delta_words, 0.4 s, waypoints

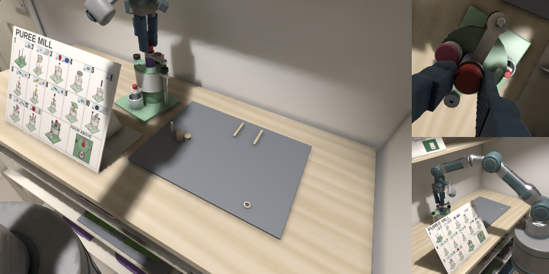R -178 333 779, 1 100 0, -44 0 -90, 28. Base. Camera 546, 4 68 73, 100 -6 0

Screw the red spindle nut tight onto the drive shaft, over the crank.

R left 5 away 5 tipaway 1 cw 43 tipleft 1 close 11 B500500500
